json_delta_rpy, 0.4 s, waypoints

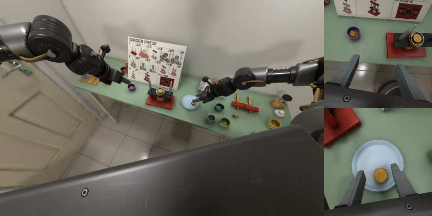R 490 -329 70, 39 36 -85, 68 -74 0, 46. L 556 94 258, 40 -34 -85, -64 -77 0, 66. Base. Camera 116 -15 649, 51 -11 -85, -21 -98 0

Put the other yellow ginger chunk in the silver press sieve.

{"right": {"position": {"x": 0.7, "y": 1.8, "z": -47.0}, "rotation": {"roll": -0.1, "pitch": -0.1, "yaw": 0.0}}, "left": {"position": {"x": 0.8, "y": -0.1, "z": -0.5}}, "base": {"forward": 0.1, "left": 0.0, "turn_left": 0.0}}
